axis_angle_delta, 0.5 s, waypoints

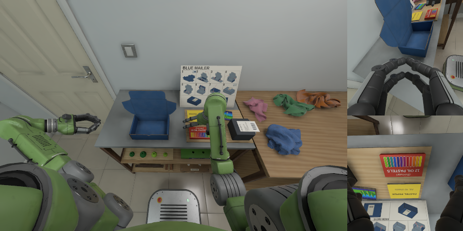R 482 -160 968, 24 0 -97, 0 100 0, 126, tips 18 -101 127, 18 102 129, -18 102 129, -18 -101 129. L 447 410 1035, 47 -67 -57, -88 -35 -32, 0, tips 18 8 146, 18 -5 146, -18 -6 146, -18 7 146. Base. Camera 107 2 1543, 61 0 -79, 1 -100 0

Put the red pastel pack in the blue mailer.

right position: 0.0 -0.8 -3.6; rotation: 0.05 1.00 0.00 7.2; thumb: 0.0 0.5 0.4; index: 0.0 -0.8 0.6; middle: 0.0 -0.8 0.5; ring: 0.0 0.9 0.6
left position: 0.0 0.0 0.0; rotation: 0.37 -0.76 -0.54 0.3; thumb: 0.0 -0.3 0.0; index: 0.0 0.4 -0.2; middle: 0.0 0.4 -0.2; ring: 0.0 -0.4 -0.2
base: 0.0 0.0 0.0
